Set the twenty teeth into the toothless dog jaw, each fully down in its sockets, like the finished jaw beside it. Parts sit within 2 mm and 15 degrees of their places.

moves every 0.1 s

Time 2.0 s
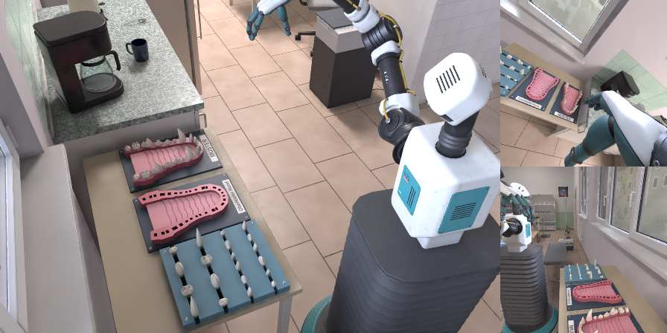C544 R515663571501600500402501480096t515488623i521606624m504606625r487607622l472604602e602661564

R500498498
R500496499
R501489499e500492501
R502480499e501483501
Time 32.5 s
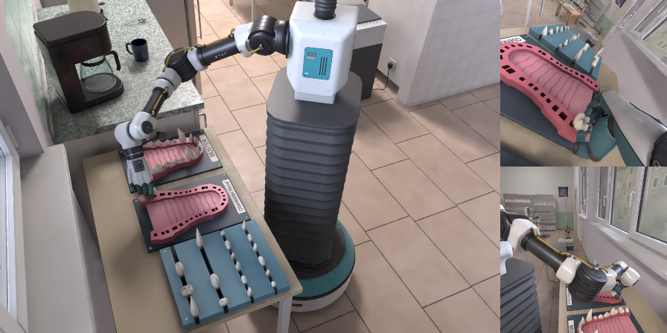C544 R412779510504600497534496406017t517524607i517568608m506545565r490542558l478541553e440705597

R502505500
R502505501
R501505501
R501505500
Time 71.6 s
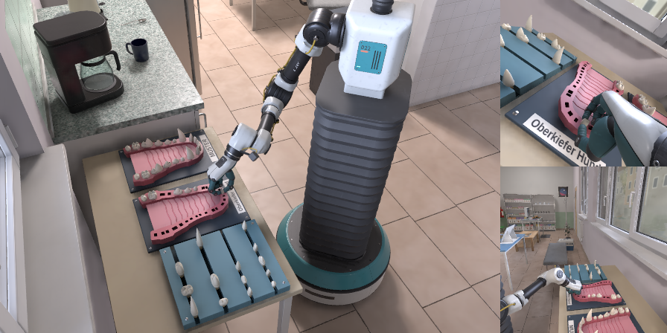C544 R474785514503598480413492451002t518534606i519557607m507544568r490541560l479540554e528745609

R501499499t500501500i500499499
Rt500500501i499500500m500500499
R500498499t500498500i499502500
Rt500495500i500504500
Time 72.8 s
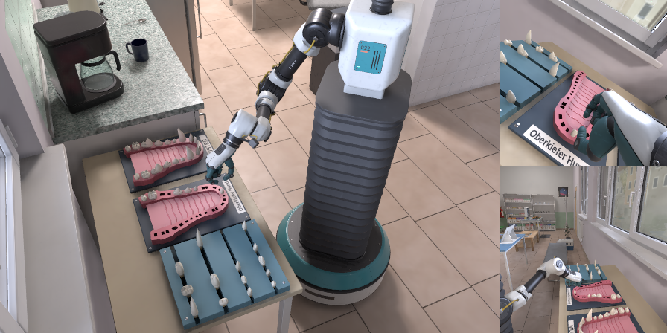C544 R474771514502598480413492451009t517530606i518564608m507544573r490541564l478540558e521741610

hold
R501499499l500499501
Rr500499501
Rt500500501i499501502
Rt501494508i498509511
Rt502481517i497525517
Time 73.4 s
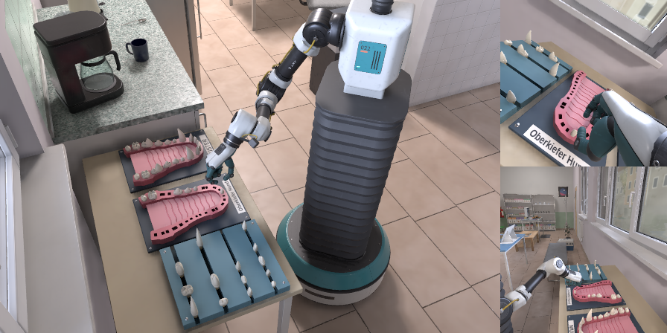C544 R474771514502598480413492451012t518529609i517567612m507544574r490540565l478539559e521741610

Rt500469516i498533513
Rt498468508i500526504l501500500
Rt498478501i501515499r500500501
Rt497489498i500507498
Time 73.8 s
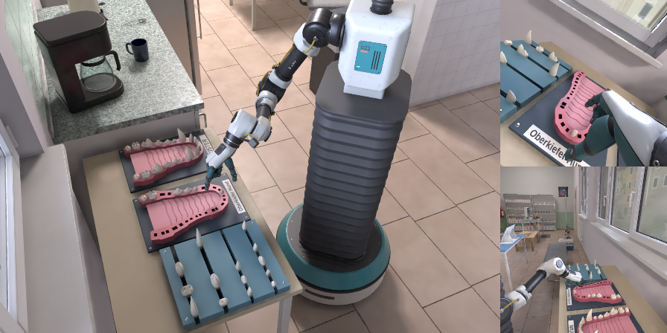C544 R474771514502598480413492451066t517492624i515602625m507544574r490540566l479539559e521741610

Rt498495499
hold
R503496496t500514501i500490501
R505491491t500516501i500489500
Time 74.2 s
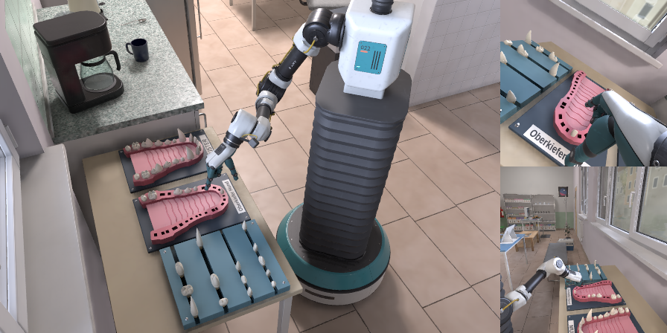C544 R474770514502598480413492451065t515492624i515600626m507544574r490540566l479539559e521741610

R509488481501501500500t500514501i500490500
R514490472503502501500t500512500i500491500
R519494463504503501500t500513500i500488500
R522498458505503501500t500512500i500489500
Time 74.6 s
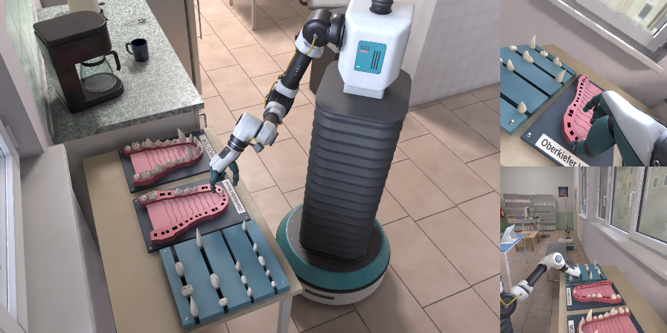C544 R478767505502598483412493453038t515511625i515584626m507544574r490540566l479539559e531747594

R523498455504503501500t500511500i500489500
R523498455504503501500t500509500i500488500
R523498456504503501500t500509500i500492500
R523498456505503501500t500503500i500494500
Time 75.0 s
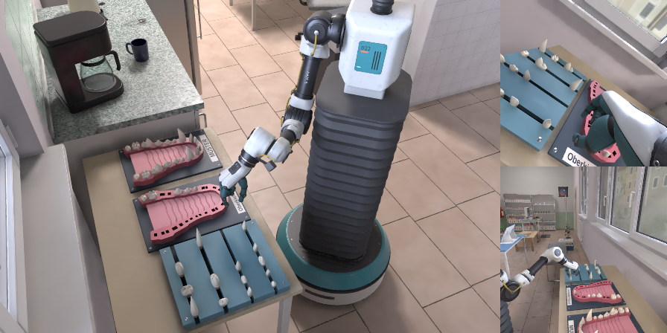C544 R486767487500599488410495456019t515523625i515570626m507544574r490540566l479539559e545747570

R523499456504503501500t500504500
R523498456504503500500t500503499i500494499r500500499
R523499455504503500500t500501500i500498500r501500500
R523499456504503500500t500501500
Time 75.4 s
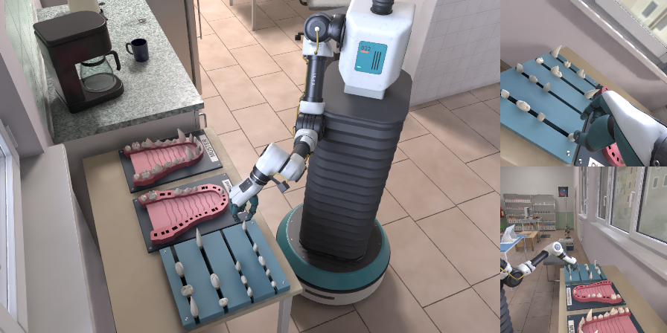C544 R495767470500600494408497460012t515527624i515565625m507544574r490540566l479539559e553741552

R522503459504503501500i500502500
R520507464503502501500r499500500
R514511474502501500500
R508514486501501500500
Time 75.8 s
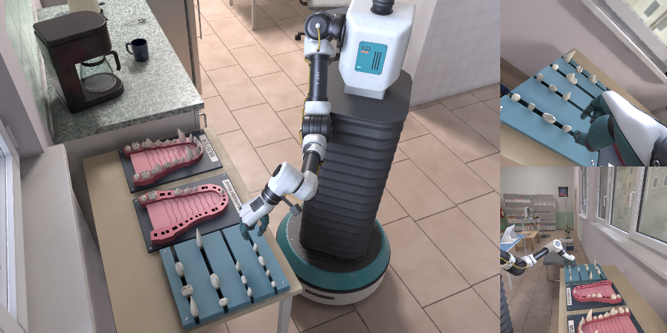C544 R502770456499600500407499462013t515527625i515567625m507544574r490540566l479539559e556732539

R504512495
R502508499
hold
hold
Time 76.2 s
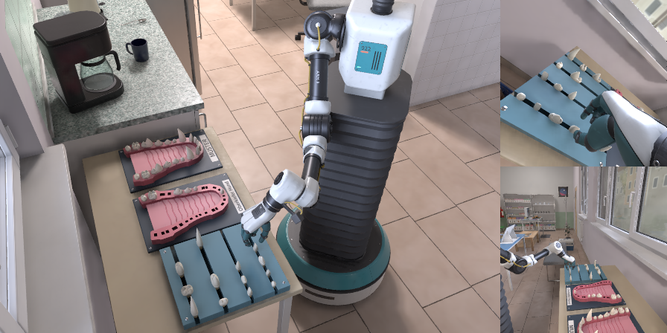C544 R502774455499600500407499463013t515527625i515567625m507544574r490540566l479539559e556731538

hold
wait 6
R502498502
hold
hold
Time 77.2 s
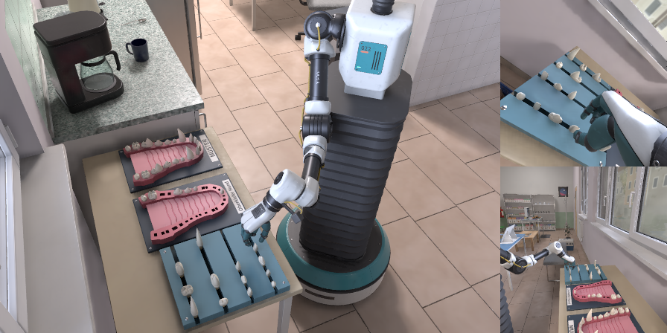C544 R502774455499600500407499463013t515527625i515567625m507544574r490540566l479539559e556731539

R501498500
hold
R501503500t500503500i500498500
R501511502t500506499i500495499m500500498r500500498l500500499
R501516502t500502500i500499500m500500501r501500500l500500501
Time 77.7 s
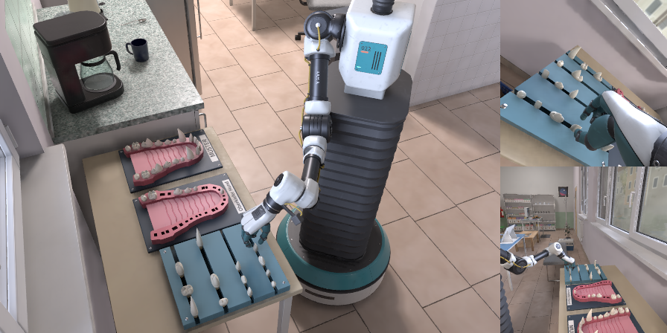C544 R502777455499600500407499463008t515531624i515564625m507544573r490540565l479539559e556732539

R501516502t500505499i500495499m500500499r500500499l500500499
R501510501t500503500i500497500m500500501r500500501l500500501
R502505501t500503500
Rt500502501i500498501
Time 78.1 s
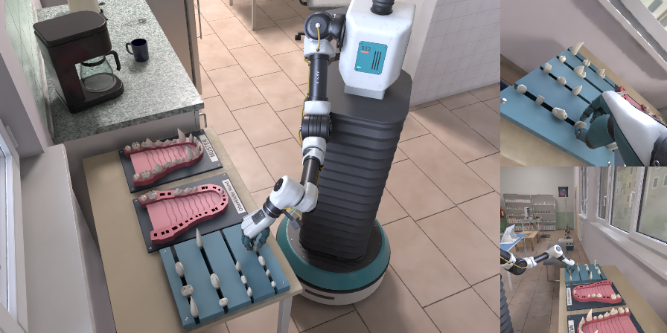C544 R502781455499600500407499463004t515534624i515561625m507543574r490540566l478539560e555732539

R501500500t499499500i500497500
Rt500498500i501496500
Ri501495500
Rt500505499i500497499r500500499l501500499
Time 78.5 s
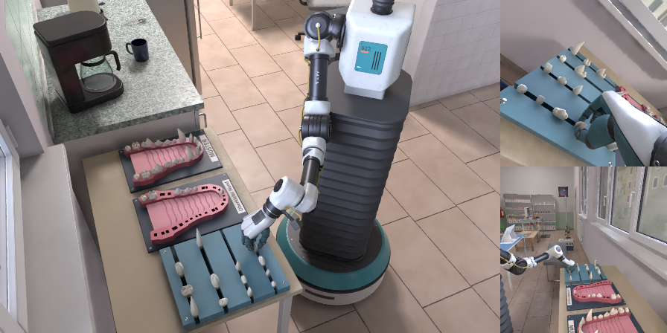C544 R502782455499600500407499463004t515532624i516557626m507543574r490540566l478539560e555732539

Rt500507499m500500498r500500497l501500498
Rt500508499i500498499m500500497l501500497
Rt501505499i501496499m500500497r500500497
R501497501m500500497l500500498
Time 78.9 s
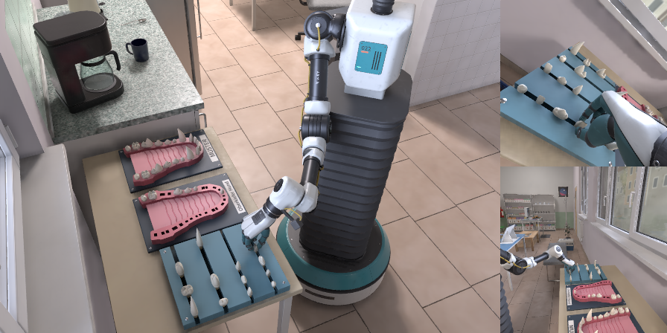C544 R502782455499600500407499463002t515535625i516558625m507544571r490540563l479539557e555732539

R501494501m500500497r500501498l500501498
R501486501
R501474501
R498464508500498500500
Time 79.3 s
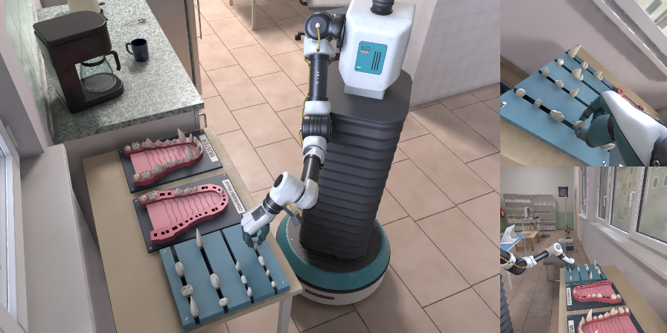C544 R502775455499600500407499463002t515534624i516558625m507544568r490541561l479540555e556732539

R492458520500495500500
R483463536500492500500
R476473549500491500500
R472486557500490500500
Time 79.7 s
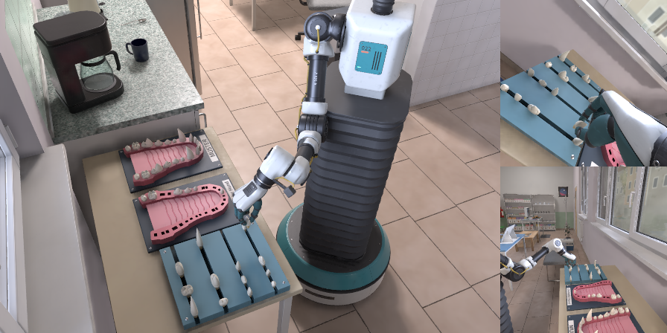C544 R495764470499600499411499454002t515535624i516558625m507544568r490541561l479540555e554738547

R471493559500490500500t500505499r500501499
R472496558500490501500l500500499
R472498558500490501500i500495498m500500499
R471499559501490500500t500506498r500500499
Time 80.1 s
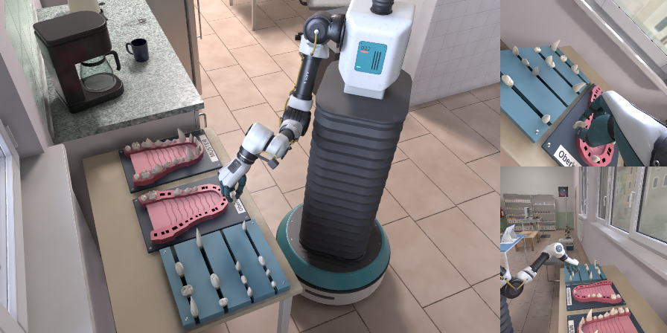C544 R484763492499600499419498442001t515535625i516558625m507544568r490542560l478540554e542746568

R471500558501491500500m500500499
R472505557500491500500m500500499
R475513553500491500500l500500499
R481520541500492499500
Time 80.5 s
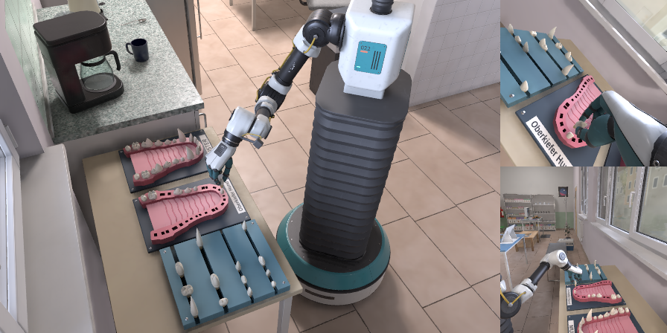C544 R473766514499600499426499432001t515535624i516558625m507544567r490541560l478540554e520742600

R490523524
R496520510500498500500
R500512502
R500505499
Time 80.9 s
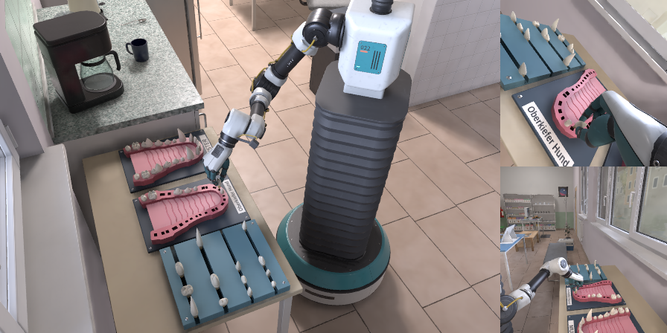C544 R472773518499600499429499430001t515535624i516558625m507544567r490541560l478540553e516738611

hold
hold
hold
R501498500
hold
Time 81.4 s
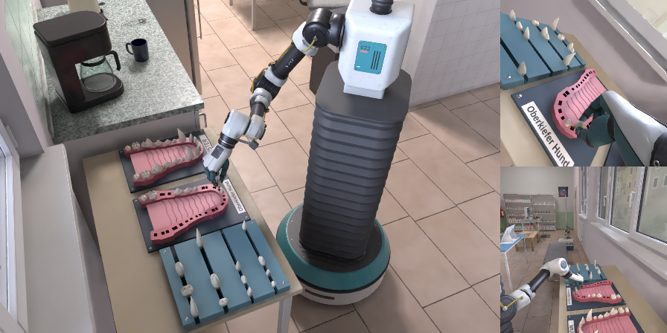C544 R471774518499600499428499430001t515535624i516558625m507544567r490541560l478540553e516738611

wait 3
R501499499
hold
R501499498
hold
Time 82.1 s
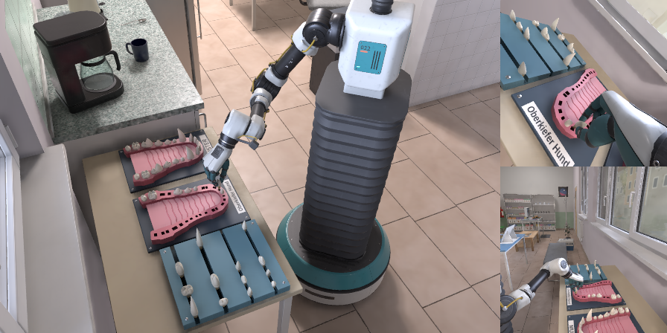C544 R472774518499600499428499430001t515535624i516558625m507544567r490541560l478540553e516738611

hold
hold
R501499500
R501500500501498499500
R500501501501497499500
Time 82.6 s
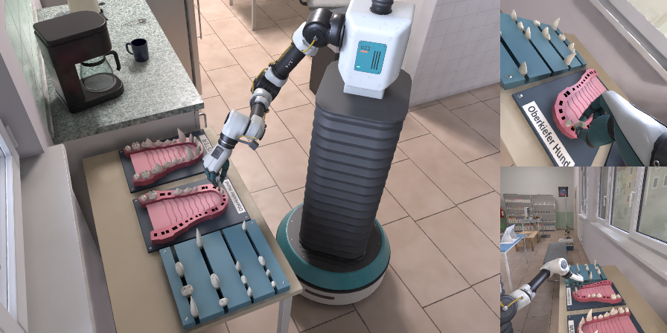C544 R472774518500600500429500429001t515535624i516558625m507544567r490541560l478540553e516738610

R500502500
R501504500500499499500
R502505499
R501505500
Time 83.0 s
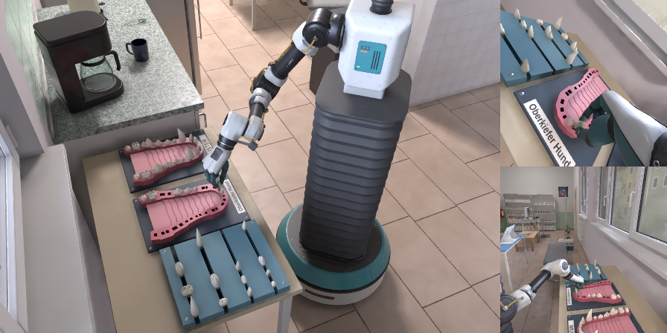C544 R472776518501600500430501428001t515535624i516558625m507544567r490541560l478540553e516738611

R501506500
R501505500
R501505499
R501505499
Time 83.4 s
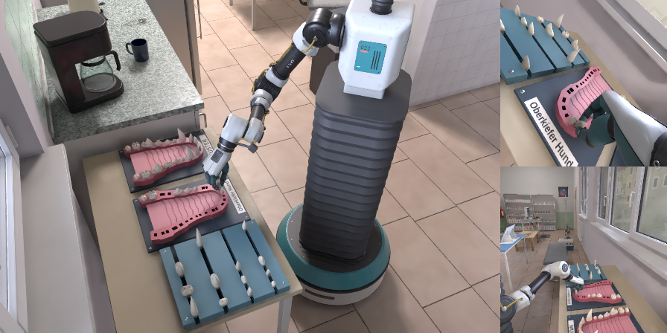C544 R472778518501600500430500428001t515535624i516558625m507544567r490541560l478540553e517739610

R501505499
R501504500
hold
hold
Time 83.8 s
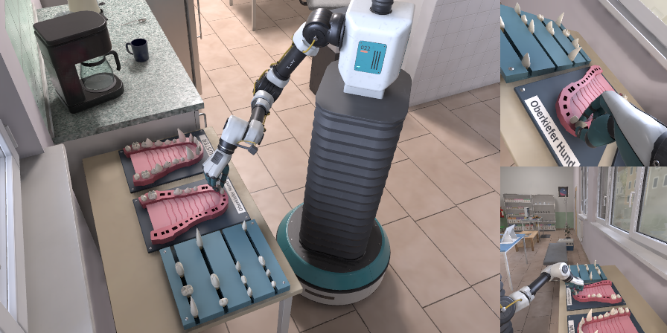C544 R472780518501600500430500428001t515535624i516558625m507544567r490541560l478540553e518739610

R501499499
hold
Rt501505499i501496499r500500499
Rt500502500i500498500r500500499
R500498499t500499500i500501500r500500501
Rt500497500i499503500r500500501
R500498500t500497500i499504500
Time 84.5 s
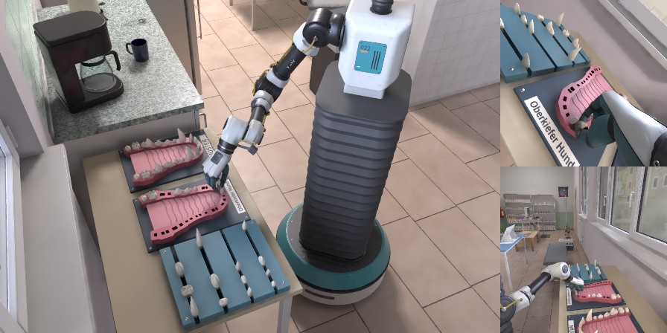C544 R471780518501600500430500428005t514532625i516560625m507544567r490541560l478540553e518739610

R501496500i500503500
R502492499t500498500m500500501r500500501l500500501
R503481496500501501500i500501500m500500502r500499503l500500503
R505472492500503501500t501496500i500504500r500499504
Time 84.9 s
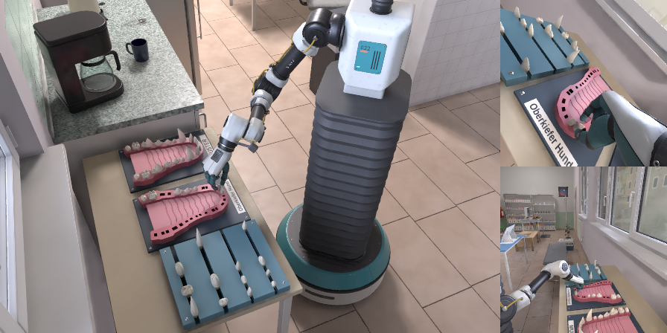C544 R472776517500600500430500429008t514530625i516563625m507544568r490541562l478540555e517739610

R512473478500507501500t501496500i500505500m499500502r500499504l500500503
R521483463500511500500i499504500m499500502
R529491450500515500500m500500502r500500502l501499503
R533496442500517500500m500500502
